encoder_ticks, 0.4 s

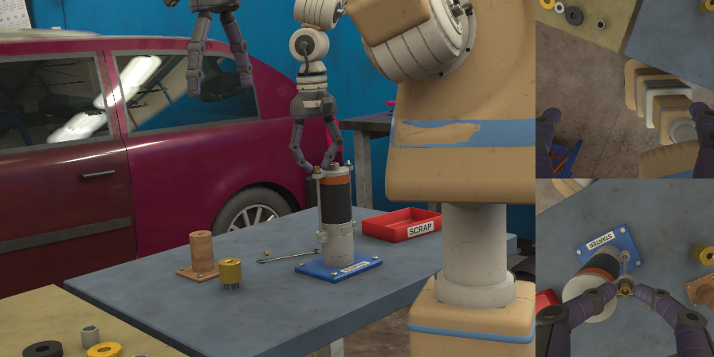R joints 117 21 -109 118 -70 17 147, 331 -169 232, 0 0 -100, 79 62 0, 16, tips 0 -17 146, 0 16 146. L joints 159 28 -122 115 -71 54 -102, 301 240 426, 0 0 -100, 0 -100 0, 126, tips 0 75 146, 0 -74 147. Torso joints 561. Base. Camera -158 1050 470, 43 -88 -19, -90 -43 -7
3380,2290,805,3391,1246,2245,3724,16,0,-17,146,0,16,146,3855,2371,656,3356,1236,2667,890,126,0,75,146,0,-74,147,561,0,0,2048

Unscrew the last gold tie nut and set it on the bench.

3390,2287,793,3392,1259,2250,3845,14,0,-15,146,0,14,146,3856,2370,656,3355,1235,2668,889,126,0,75,146,0,-74,147,560,0,0,2048
